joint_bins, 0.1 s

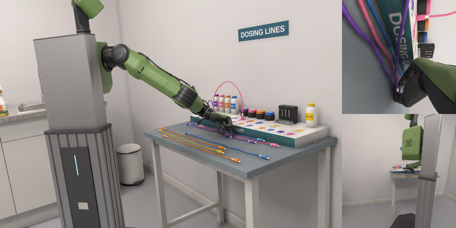R joints -19 55 94 -100 54, 224 -614 812, -68 -35 -65, 44 -90 2, 1, tips 13 36 124, 16 59 126, 7 44 70, -10 40 62. Torso joints 696. Base. Camera -1178 -694 1220, 95 25 -19, 23 -97 -9

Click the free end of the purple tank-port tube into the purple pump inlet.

128 128 128 128 128 2 128 128 128 128 128 128 128 128 127 128 128 127 128 128 128 128
